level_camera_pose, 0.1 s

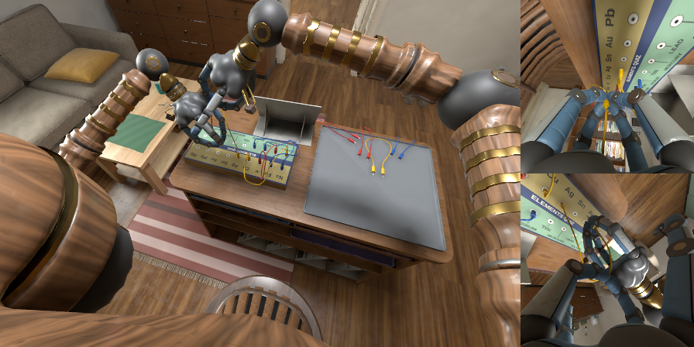R -138 432 543, -54 82 18, -78 -57 25, 0, tips 0 -7 166, 128 0 171, 0 8 164, -128 0 171. L -143 565 513, 55 80 -26, -34 49 80, 6, tips 0 12 178, 14 0 179, 0 -14 178, -11 0 178. Base. Camera 723, 0 83 55, 100 0 0
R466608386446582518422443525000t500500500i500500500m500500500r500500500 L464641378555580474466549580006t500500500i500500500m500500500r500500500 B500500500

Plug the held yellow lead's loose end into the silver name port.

R466608387t500506495i499500501m500495496 L464641379554580475466548581000t500482489i472500481m500526483r527499482
